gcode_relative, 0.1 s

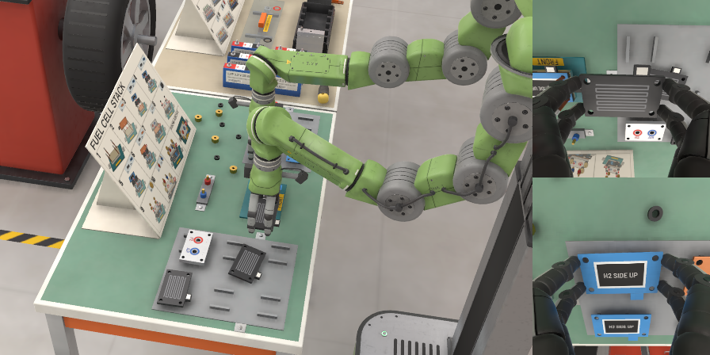R 581 -220 20, -1 1 -100, 1 -100 -1, 92, tips 18 -55 147, 18 53 147, -18 54 147, -18 -54 147. L 525 120 100, 0 1 -100, 2 100 1, 91, tips 19 54 147, 18 -53 147, -18 -53 147, -18 54 147. Base. Camera 401 1306 1296, 8 -73 -67, -99 -15 5

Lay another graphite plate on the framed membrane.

T1 G91 G1 X0.0 Y0.0 Z0.0 A0.0 B0.0 C0.0 S77.1
T2 G91 G1 X3.8 Y-24.2 Z1.2 A-0.1 B0.0 C0.5 S76.2
